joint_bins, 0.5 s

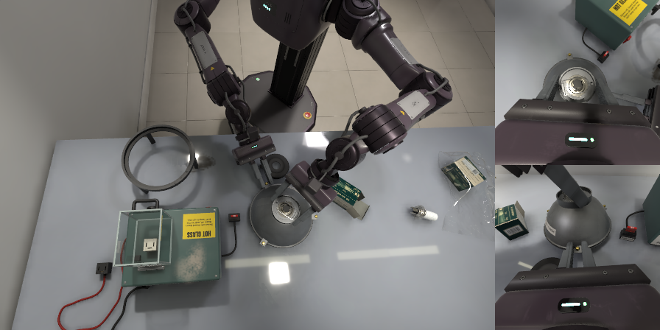R joints 73 -7 -78 62 -28 -11 -109, 572 331 37, 35 83 -44, 92 -39 0, 16. L joints 79 72 -57 89 -74 -8 -86, 613 423 97, 61 -9 -79, -15 -99 0, 70. Torso joints 489. Camera 805 417 729, -32 -21 -92, -66 75 5

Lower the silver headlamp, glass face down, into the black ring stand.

138 133 137 137 115 125 137 0 145 119 133 122 107 125 132 140 128
